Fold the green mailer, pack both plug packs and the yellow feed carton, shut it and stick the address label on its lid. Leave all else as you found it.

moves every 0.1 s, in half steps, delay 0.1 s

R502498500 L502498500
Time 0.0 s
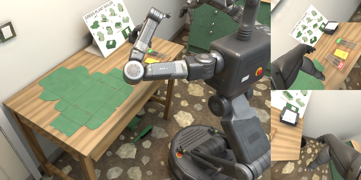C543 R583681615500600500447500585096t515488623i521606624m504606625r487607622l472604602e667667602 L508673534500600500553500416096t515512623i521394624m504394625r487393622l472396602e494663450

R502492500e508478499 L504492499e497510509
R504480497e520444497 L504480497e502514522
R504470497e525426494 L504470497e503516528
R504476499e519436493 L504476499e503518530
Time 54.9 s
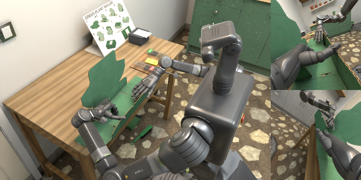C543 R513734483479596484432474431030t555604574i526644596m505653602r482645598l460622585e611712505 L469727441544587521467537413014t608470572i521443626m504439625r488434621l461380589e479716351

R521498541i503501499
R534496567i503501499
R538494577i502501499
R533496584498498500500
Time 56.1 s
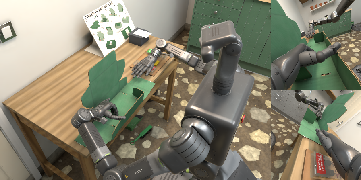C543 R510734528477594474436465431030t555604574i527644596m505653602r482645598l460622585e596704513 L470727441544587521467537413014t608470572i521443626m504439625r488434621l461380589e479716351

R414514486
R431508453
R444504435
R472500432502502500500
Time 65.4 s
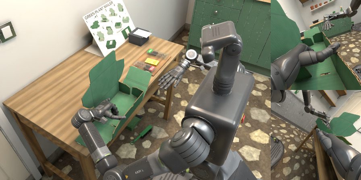C543 R550732498471591472435459436027t555604574i526642599m505651606r482645597l460622585e642708493 L470727441544587520467537413013t608469572i521443626m504439625r488434621l461380589e479716351

Rm500504495
Ri500500499m500505494
Rt511492504i499495505m500502497r500499501
R496500501t523467521i498485514m499492506r501494506l501499501
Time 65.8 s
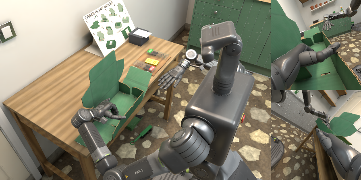C543 R550732498471591471435459436026t556604574i526640601m505650607r482645597l460622585e642708493 L470727441544587521467537413013t608469572i521443626m504439625r488434621l461380589e479716351

Rt514438538i496478517m499478514r502485514l503497504
Rt479416545i496478514m500465515r504473519l507491510
Rt441416529i497481510m500468509r504473516l510483515
Rt451446511r503482509l508488510
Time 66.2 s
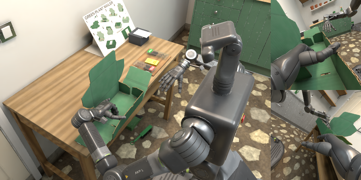C543 R550732498471591471435460436072t561529620i521614621m504618625r486623615l465616593e642708493 L470727441544587521467537413013t608469572i521443626m504439625r488434621l461380589e479716351

Rt468472498i500495502m500493500r501489504l504495504
Rt487490497l502497502
hold
hold
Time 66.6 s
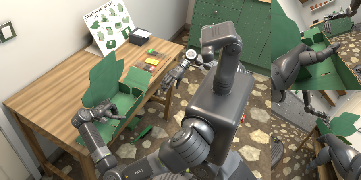C543 R550732498471591471435460436096t516488623i521606624m504606625r487608621l471606601e642708493 L470727441544587521467537413013t608469572i521443626m504439625r488434621l461380589e479716351

Rl500499501
hold
hold
hold
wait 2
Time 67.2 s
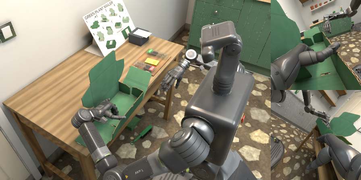C543 R550732498471591471435460436096t515488623i521606624m504606625r487607621l472604602e642708493 L470727441544587521467537413013t608469572i521443626m504439625r488434621l461380589e479716351

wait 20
R489488506493496505500t500509502i500493502m500497500r500496500l500498501
R480476514486490513500t500514502i500488502m500491500r500490500l501494503 L496518499
R475470521482486515500t500516501i500486501m500488500r500488500l501492504
R475470519482486515500t500511500i500490499m500488500r500488500 L496518501
R475468519482486515500t500510500i500492499m500488500r500488500l500494503 L496516501
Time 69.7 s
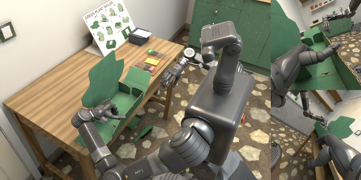C543 R547729500467587463441451436079t515501625i521593626m504597625r488598621l472599605e638709496 L470727441544587520467537413012t608469572i521443626m504439625r488434621l461380589e479716351

R474470517482488515500t500512500i500490500m500488500r500488500l500492503 L494516501
R473470519482488515500t500512500i500488500m500488500r500488500l500491502
R471472519482488515500t500509500i500489500m500488500r500489500l500489501 L496516501
R464476525480490516500t500507499i500496500m500498500r500494500l500490500 L496516501
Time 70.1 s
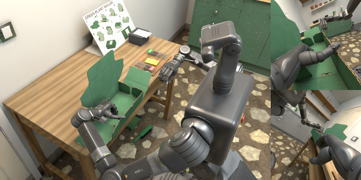C543 R542722503462578450453437438051t515515625i521580626m504582625r488582622l473588609e629711500 L469727442544587521467537413013t608469572i521443626m504439625r488434621l461380589e479716352

R459484523480494514500t500498500i500499500m500499500r500499500l500499500
R471492517487498508500t500501500i500498500m500498500r500498500l500497500 L496516501
Rt501514498i500491499m500493499l500496500
R496498501t500501500i500499500m500498500l500499500 L498516498
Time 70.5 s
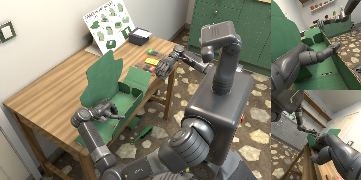C543 R536718507458567439462426445042t515518625i521575625m504577625r488576622l473581609e618714502 L469727442544587521467537413013t607469573i521443626m504439625r488434621l461380589e478715352

Rl500498500
Rm500501500
hold
R485502505
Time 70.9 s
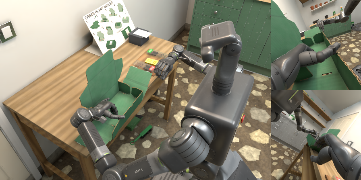C543 R536718507458567439462426445038t515521624i521574625m504574625r488575622l472577609e618714502 L469727442544587521467537413013t607469573i521443626m504439625r488434621l461380589e478715352

R462504513
R440506518
R433508522
R431506522
